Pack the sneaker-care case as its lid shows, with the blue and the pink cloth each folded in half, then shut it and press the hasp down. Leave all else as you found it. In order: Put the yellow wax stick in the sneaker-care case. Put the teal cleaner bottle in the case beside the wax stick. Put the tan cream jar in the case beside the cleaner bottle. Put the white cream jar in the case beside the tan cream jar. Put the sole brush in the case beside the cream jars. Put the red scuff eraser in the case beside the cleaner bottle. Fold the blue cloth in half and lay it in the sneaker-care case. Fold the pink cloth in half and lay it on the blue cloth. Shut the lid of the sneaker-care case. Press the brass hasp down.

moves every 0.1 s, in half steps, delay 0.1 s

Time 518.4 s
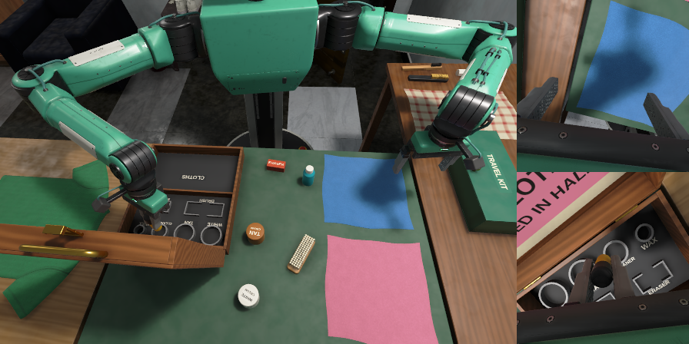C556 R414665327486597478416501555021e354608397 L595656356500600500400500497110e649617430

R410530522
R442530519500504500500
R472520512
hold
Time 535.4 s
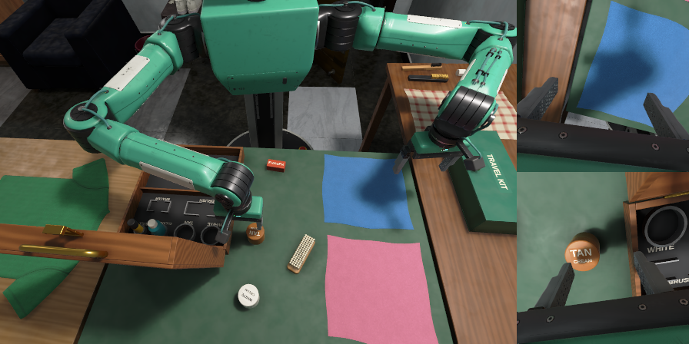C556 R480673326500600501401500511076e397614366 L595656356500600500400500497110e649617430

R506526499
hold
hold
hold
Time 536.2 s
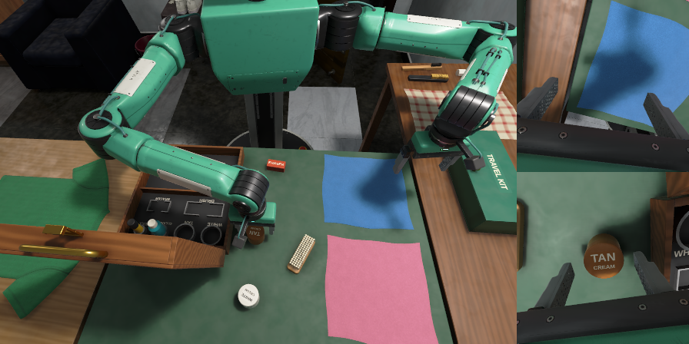C556 R485681326500600500401500511076e402618365 L595656356500600500400500497110e649617430

R498518501
hold
hold
R500498502500500500470
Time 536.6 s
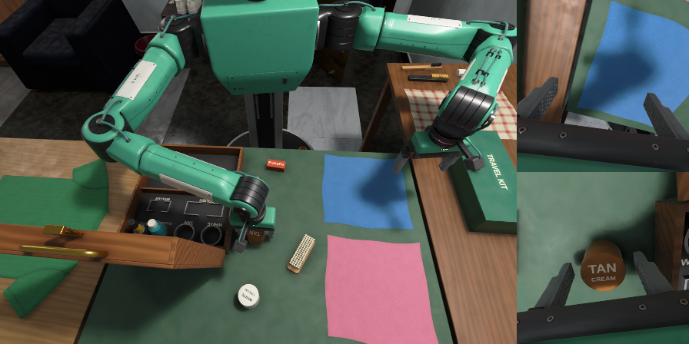C556 R484685325500600500401500511076e402621365 L595656356500600500400500497110e649617430

hold
hold
hold
R497498503500500500494
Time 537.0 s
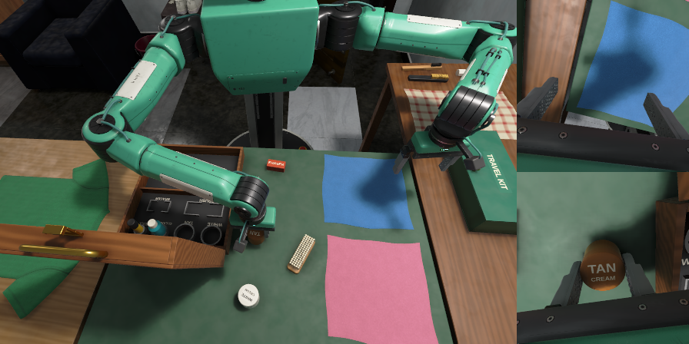C556 R484685325500600500401500511050e402621365 L595656356500600500400500497110e649617430

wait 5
R498498501
hold
hold
R491476502
R485450503
R465424502
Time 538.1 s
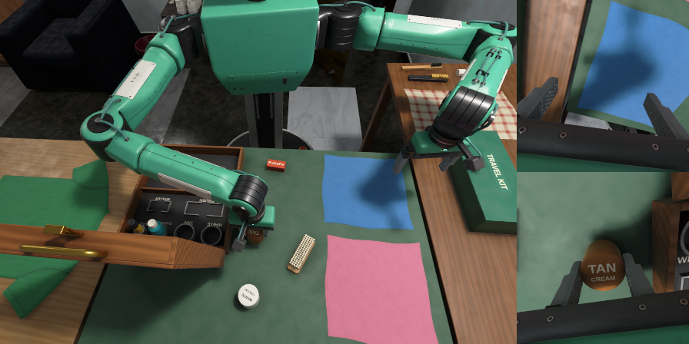C556 R483683325500600500401500511050e401620365 L595656356500600500400500497110e649617430

R440416502
R404440504
R379474506e407484544
R365496507e399494554 Le501496496
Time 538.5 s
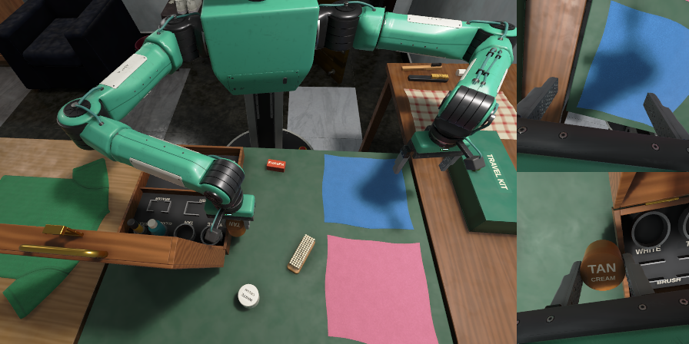C556 R469670326500600500401500510050e391613369 L595656356500600500400500497110e649617430

R365498507
R372512508
R385526507
R413532504
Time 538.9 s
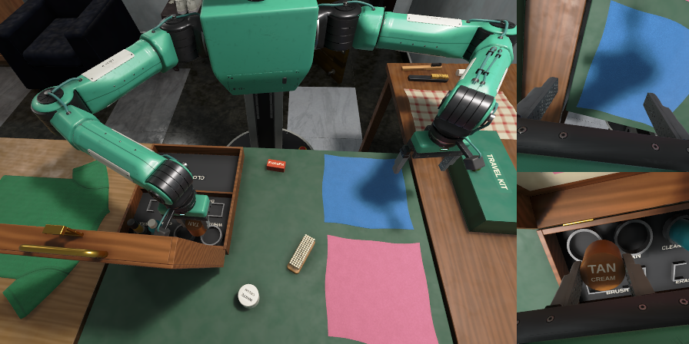C556 R443671328500600500401500510050e370613381 L595656356500600500400500497110e649616430

R444530503
R477520503
R493506502
hold
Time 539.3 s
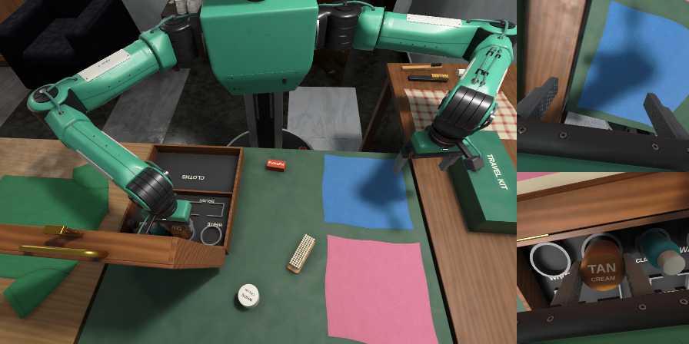C556 R433677328500600500401500511050e362616387 L595656356500600500400500497110e649616430

hold
R500502502
R502506500
R502510500
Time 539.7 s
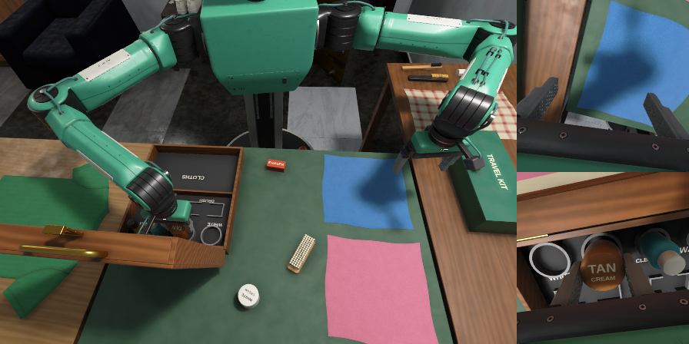C556 R432677328500600500401500511050e362616387 L595656356500600500400500497110e649616430

R500508502
R498512501
R500514502
R500518502
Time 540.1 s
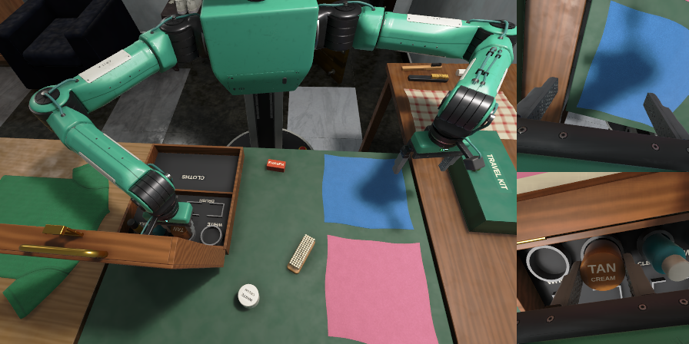C556 R433680328500600500401500511050e363617387 L595656356500600500400500497110e649616430

R500516502
R500510502
R500504502
hold
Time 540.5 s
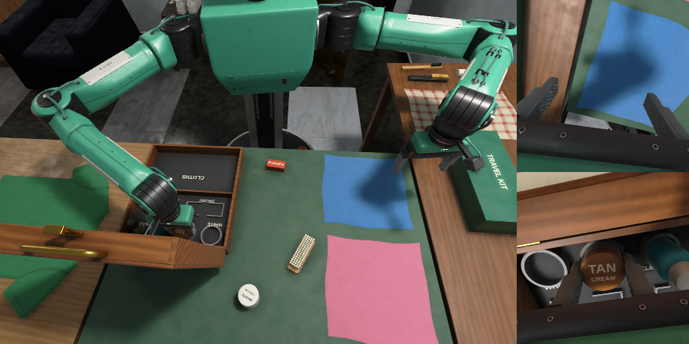C556 R433683328500600500401500511050e363619387 L595656356500600500400500497110e649616430

hold
hold
R500498502500500500510
hold
hold
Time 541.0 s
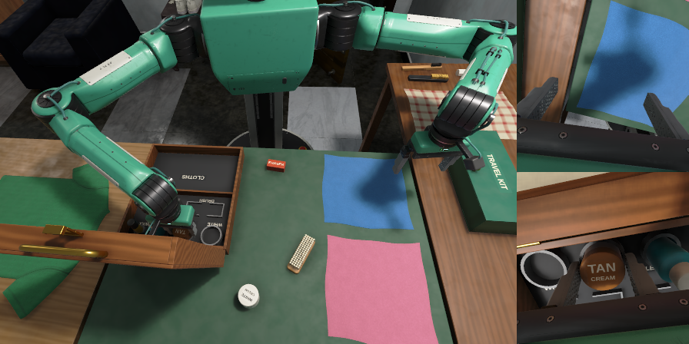C556 R433683328500600500401500511060e363619387 L595656356500600500400500497110e649616430

hold
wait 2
R500478502
R501456504
R514436518496504499500e500468500 Le497500495
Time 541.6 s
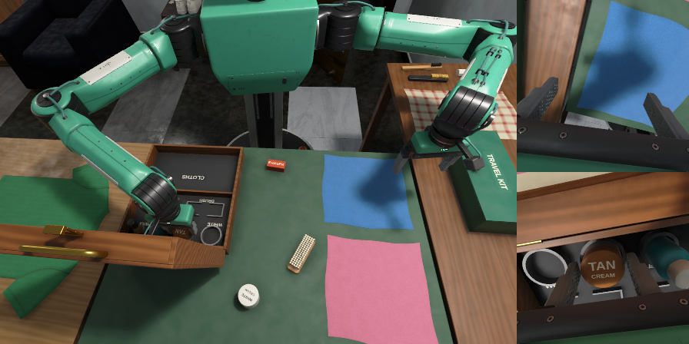C556 R433681328500600500401500511060e363618387 L595656356500600500400500497110e649616430

R535434535492506500503
R561452554487508503500
R585480557483510504508
R599496524478512505500
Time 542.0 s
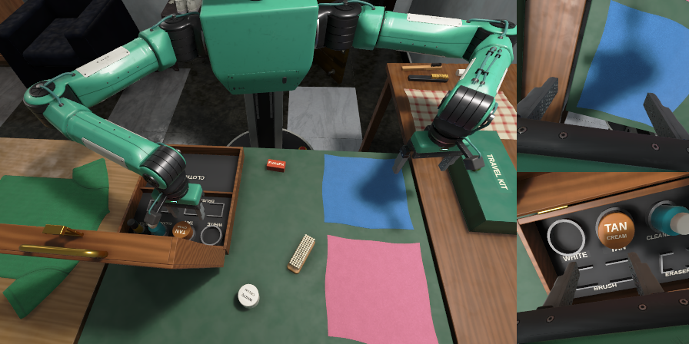C556 R442670336498600493401499515068e363612387 L595656356500600500400500497110e649616430

R607498483476514507503
R607498448476516507500
R601496430474516504504e608488437
R588496418474514504500
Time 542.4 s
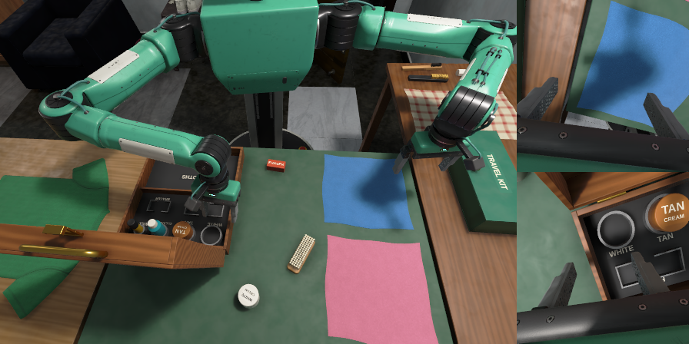C556 R464670330492597477403498526075e379611375 L595656356500600500400500497110e649616430

R575494409474514504500
R560494397481510504500
R543496389489506502500
R524498384494502501500
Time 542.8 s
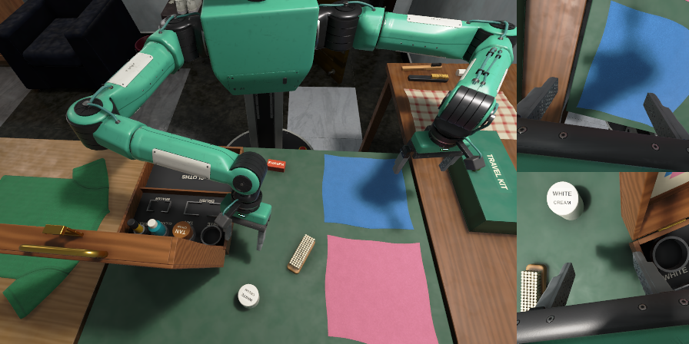C556 R479669310486592464406499534075e399610366 L595656356500600500400500497110e649616430

R512498392494502501503
R504502417494502501500
R501504447494502501500
R496504474
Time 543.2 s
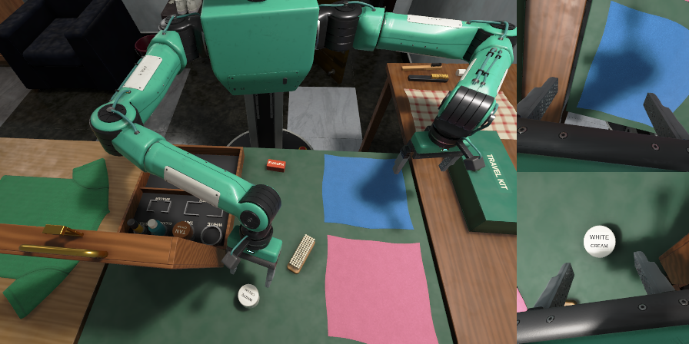C556 R482670291485591462407500536078e412611362 L595656356500600500400500497110e649616430

hold
hold
hold
hold
hold
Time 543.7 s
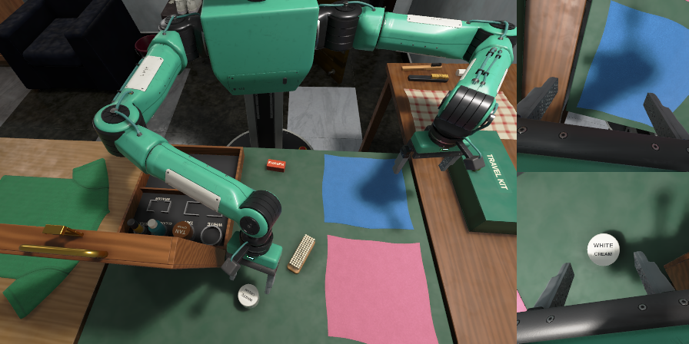C556 R482670289485591461407500536078e414612362 L595656356500600500400500497110e649616430

R495512497
R490530489
R488548483
R489554479
R490550481
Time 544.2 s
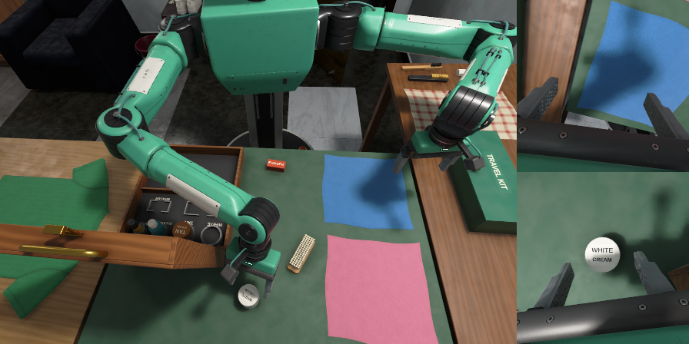C556 R481674287485591461407500537078e415615362 L595656356500600500400500497110e649616430

R493534486
R495518495
R496504499
R498498501
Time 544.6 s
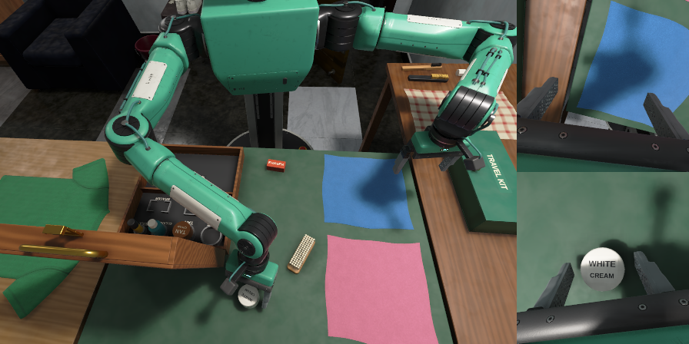C556 R479684283485591461407500537078e416620362 L595656356500600500400500497110e649616430

R498498501500500500468
hold
hold
hold
